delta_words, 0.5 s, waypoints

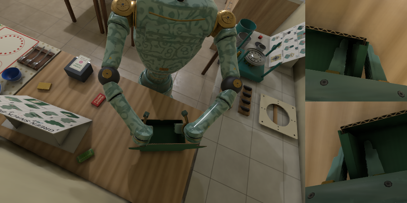R 28 803 231, 0 91 40, 100 -1 1, 26. L 255 801 251, -2 90 43, 100 1 3, 26. Base. Camera 1587, 10 89 45, 99 -12 0

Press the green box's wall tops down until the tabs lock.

R left 11 up 10 away 4 tipaway 5 ccw 2 tipleft 5 open 12 L right 8 up 11 near 1 tipaway 4 cw 2 tipright 4 open 12 B500500500
